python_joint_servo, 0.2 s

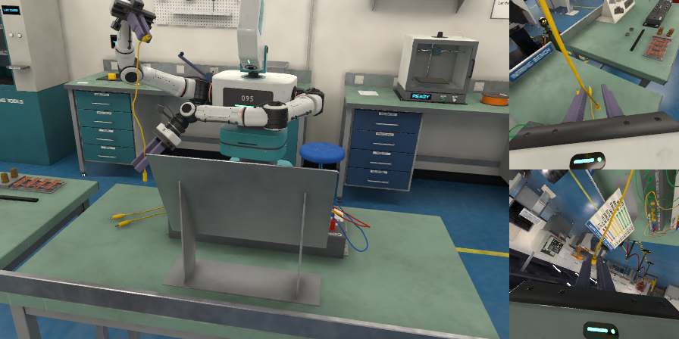R joints 114 41 -46 72 -84 86 158, 560 -194 604, 67 62 -41, -74 58 -33, 12. L joints 92 -12 -92 76 -128 55 57, 519 -280 170, 55 -53 -64, -70 -72 0, 36. Torso joints 359. Base. Camera 1675 448 725, -89 -24 -39, -27 96 3
right.servo_j([1.994, 0.709, -0.809, 1.248, -1.473, 1.497, 2.755])
right.gripper.move(0.012)
left.servo_j([1.608, -0.210, -1.599, 1.332, -2.229, 0.967, 1.002])
left.gripper.move(0.036)
torso.move(0.359)
base.move(0.000, 0.000, 0.000)

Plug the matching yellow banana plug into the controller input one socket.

right.servo_j([1.994, 0.710, -0.809, 1.249, -1.473, 1.497, 2.756])
right.gripper.move(0.000)
left.servo_j([1.597, -0.172, -1.604, 1.349, -2.227, 0.951, 0.985])
left.gripper.move(0.038)
